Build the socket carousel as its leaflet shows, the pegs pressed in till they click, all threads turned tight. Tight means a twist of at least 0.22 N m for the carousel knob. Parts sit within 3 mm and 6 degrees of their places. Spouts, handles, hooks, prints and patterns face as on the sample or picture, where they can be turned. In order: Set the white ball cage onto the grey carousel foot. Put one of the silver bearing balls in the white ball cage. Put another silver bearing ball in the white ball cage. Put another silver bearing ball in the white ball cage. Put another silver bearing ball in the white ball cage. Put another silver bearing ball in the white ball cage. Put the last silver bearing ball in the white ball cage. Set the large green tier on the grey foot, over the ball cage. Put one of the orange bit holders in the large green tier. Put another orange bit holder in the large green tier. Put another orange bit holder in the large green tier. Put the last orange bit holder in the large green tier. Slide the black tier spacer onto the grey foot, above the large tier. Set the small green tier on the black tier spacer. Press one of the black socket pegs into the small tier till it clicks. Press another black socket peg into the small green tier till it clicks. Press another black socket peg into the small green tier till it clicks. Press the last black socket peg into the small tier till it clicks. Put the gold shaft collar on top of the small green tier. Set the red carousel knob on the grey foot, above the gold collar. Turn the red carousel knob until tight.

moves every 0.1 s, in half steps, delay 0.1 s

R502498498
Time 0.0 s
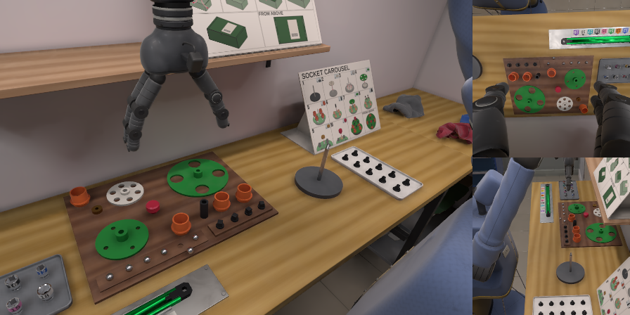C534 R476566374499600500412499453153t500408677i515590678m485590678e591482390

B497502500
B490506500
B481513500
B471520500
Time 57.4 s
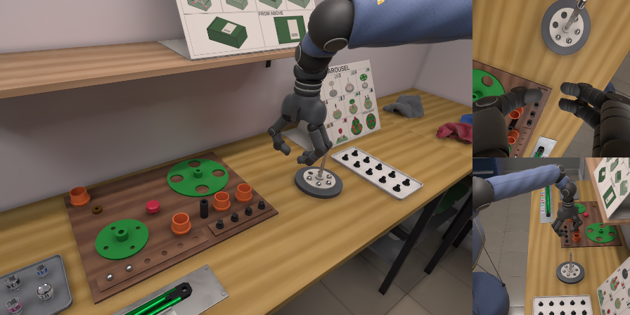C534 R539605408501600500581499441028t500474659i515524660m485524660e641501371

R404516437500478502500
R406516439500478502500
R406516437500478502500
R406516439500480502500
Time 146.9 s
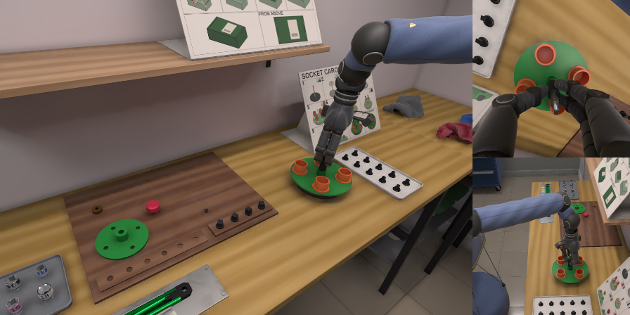C534 R575618434494600499447496415009t500484676i515515677m485516678e674514379

Rt500499500i500502500m500501500
R500494498t500498500i500503500m500503500
R499486496t500497500i500504500m500504500
R493478497t500491500i500508500m500508500
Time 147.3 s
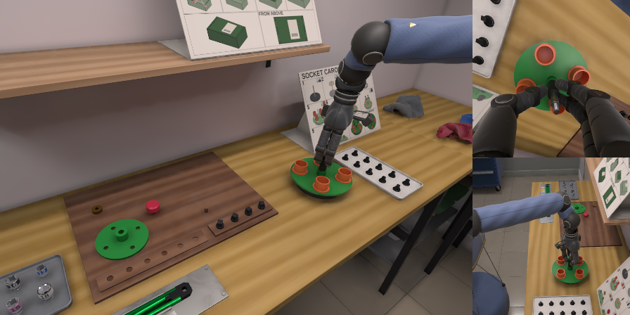C534 R575617434494600498447496415014t500482676i515518678m485519678e674514378

R472472500t500487500i500512500m500512500
R444470504m500509500
R418474494
R404482480502498500500e422490505
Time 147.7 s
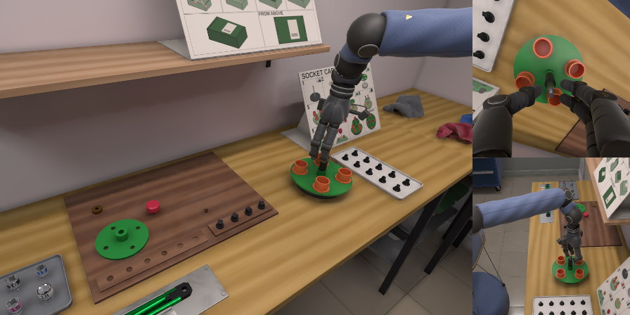C534 R567612434494600498447496415037t500469676i515529678m485529678e665512379

R400490464502496502500e426492505
R401496456503496504500e434498508
R402502452503496504500e439504509
R406504449505496503500e441506509
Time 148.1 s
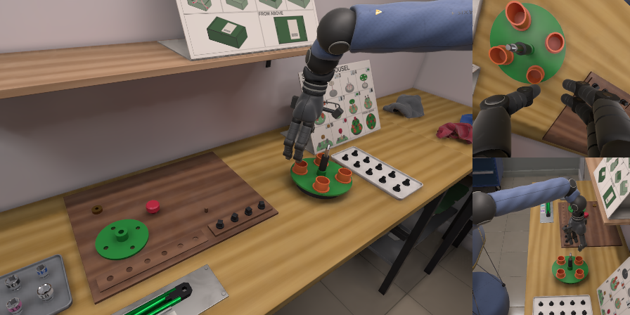C534 R546611427494600499449496414039t500468676i515530678m485530678e650510379

R403506446503496504500e438506507
R405506445503496504500e436506505
R405506445503496504500e436508503
R407506447503496504500e436510501
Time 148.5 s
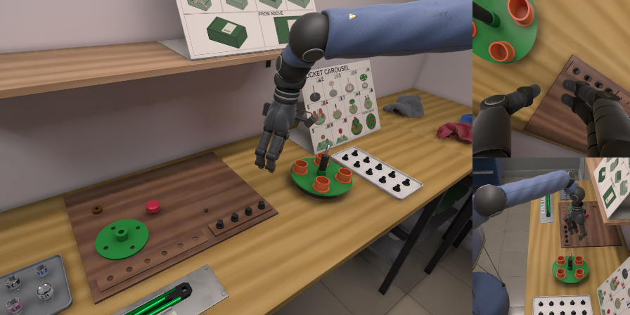C534 R526613417492600502452498413039t500468676i515530678m485530678e635510379

R405506447503494504500e431510500
R405506447503494506500e431510498
R403508446503496506500e429510496
R405506445503496504500
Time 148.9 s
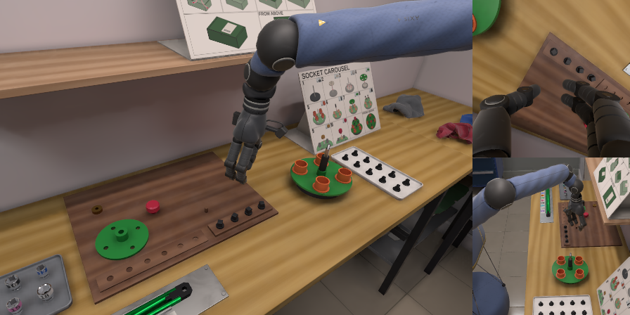C534 R505614406490599503455498411039t500468676i515530678m485530678e620511377

R405506447503494504500
R405506447503494506500
R405508447503496506500e423514483
R407506447503496504500e422510475
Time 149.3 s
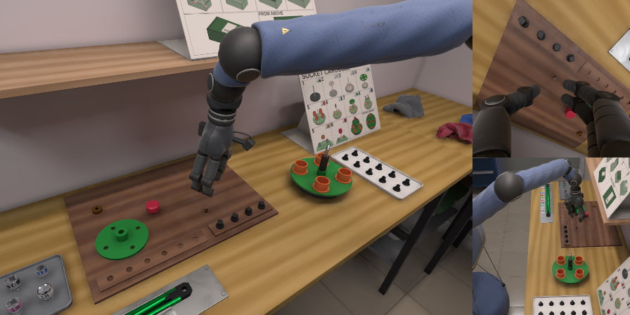C534 R485616395487599504458499409039t500468676i515530678m485530678e603513374

R407506447503496504500e420514475
R405506447503496504500e420520475
R403508448503496504500e417522472
R405508445503496504500e416522468
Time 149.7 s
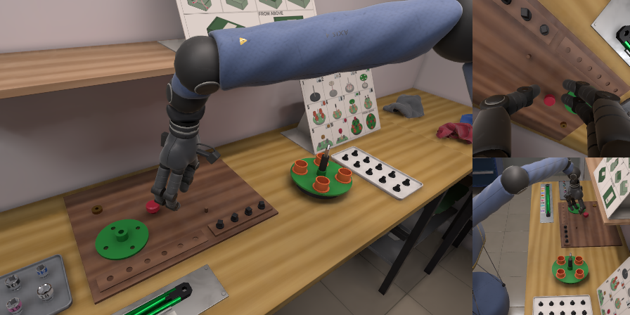C534 R465618384486599505461499408039t500468676i515530678m485530678e585516367

R407510447503496504500e418524466
R410516451503498504500e418528466
R423522459e429532472
R443524468e444530480
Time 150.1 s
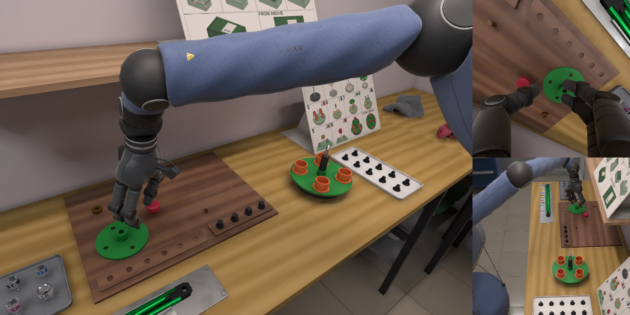C534 R445621374484599506463500407039t500468676i515530678m485530678e568520359

R471514482
R493504493
hold
hold
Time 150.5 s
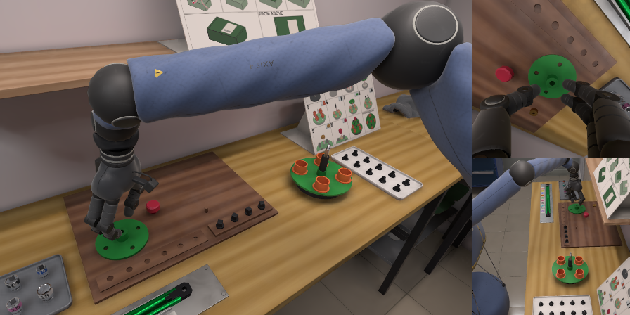C534 R440624371484598507463500407040t500468676i515530678m485530678e564522358

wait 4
R502498498
hold
hold
hold
R500520498t500505500i500496500m500495500
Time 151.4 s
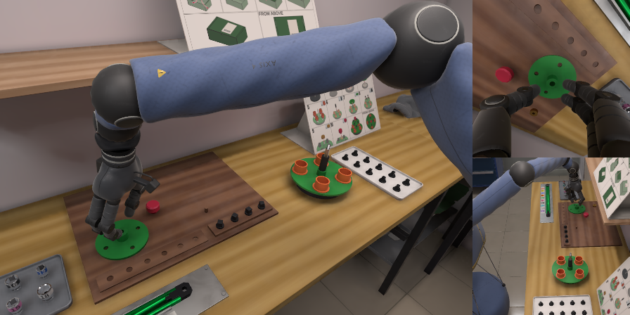C534 R440624371483598507463500407040t500468676i515530678m485530678e565522358

R498542500
R496544501i500496500m500495500
R498526498t500505500i500496500m500495500
R499510496i500496500m500495500
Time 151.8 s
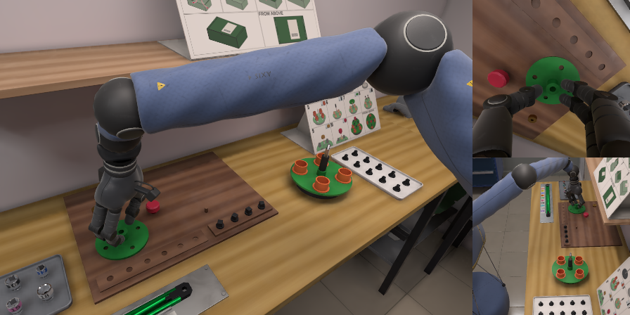C534 R439632372484598507463500407030t500473676i515526678m485525678e563527361

R500504498t500505500i500496500m500495500
Rt500505500i500496500m500495500
Ri500496500m500495500
Rt500499500i500496500m500499499
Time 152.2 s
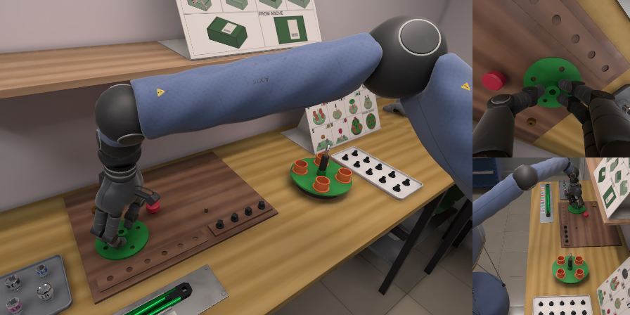C534 R439633371484598507463500407020t500479677i515521678m485520679e563527361

Rt500501500i500501500m500498499
Rt500508497i500496498m500493497
Rt500516494i500491497m500488496
R502496498t500520491i500486495m500484494
R502488498t500519492
R502478498
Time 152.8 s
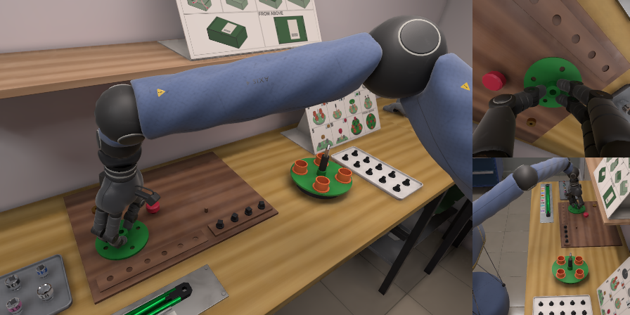C534 R439633371484598507463500407016t500481676i515519677m485519678e563527361

R511458504t500512495i500492497m500488496
R526442514t500512496i500493498e526470496
R553436531500506500500t500514495i500491497m500487496e550462509
R575442543500512500500t500516494i500489497m500485495e568466524
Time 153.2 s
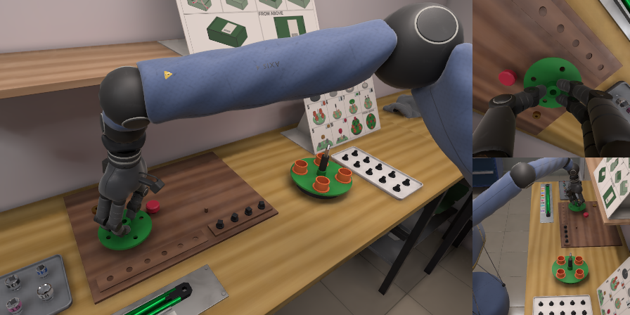C534 R445623375483598507461500408016t500481676i515519677m485519678e570520361

R590454551500520500500t500518492i500488495m500484494e578474535
R595462555500524498500e578478535
R595468555500528498500e578482533
R595470555500528498500i500488496e577486531
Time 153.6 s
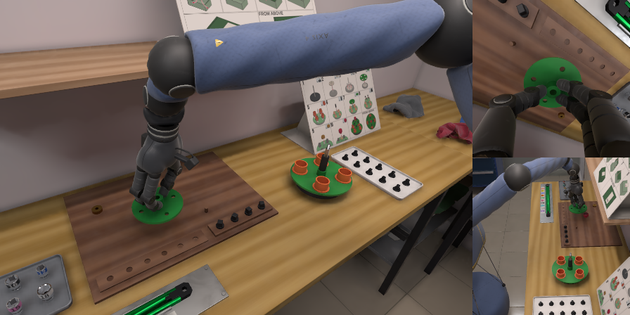C534 R465615386485598510446500416016t500481676i515519677m485519678e588514368

R593474553500530498500e575488527
R593472553500530498500e573490526
R593474553500532498500e572490522
R595472557500532498500e572492520
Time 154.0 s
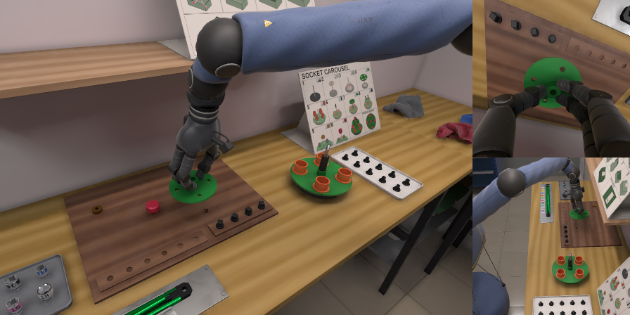C534 R485610398487598512429499430016t500481676i515519677m485519678e606512374

R593472555502532498500e569492516
R593472555502532498500e569494514
R593474555500532498500e566496510
R593474553500532498500e562482495
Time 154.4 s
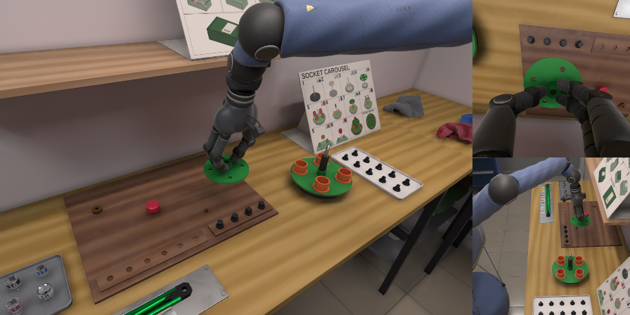C534 R505605411490598515415499448016t500481676i515519677m485519678e622510377

R595472553502532498500e560470483
R593470553502530498500e559478489
R593472555500530498500e559492499
R593474557500530498500e557500502
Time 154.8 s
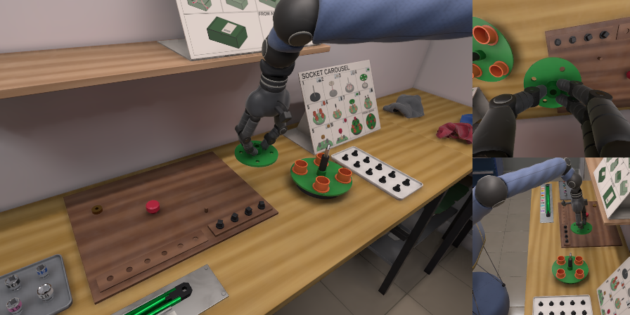C534 R526600423494598517405500469016t500481676i515519677m485519678e636505375

R593472555502528500500e557500502
R593472553502526500500e555500502
R593472553500522498500e549488489
R591480553500516498500e541482478
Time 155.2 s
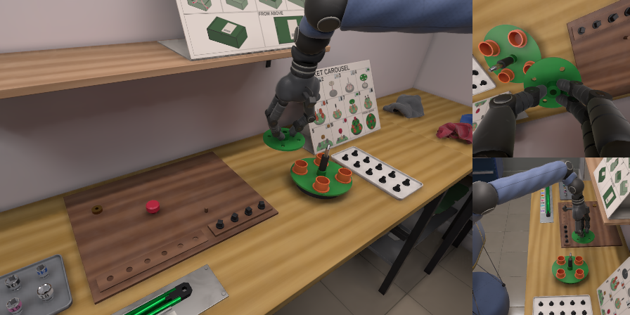C534 R546595435497598517401499487016t500481676i515519677m485519678e649504374

R580486547e540490486
R564496535502504498500e536504499
R535500519e519506505
Re505504503
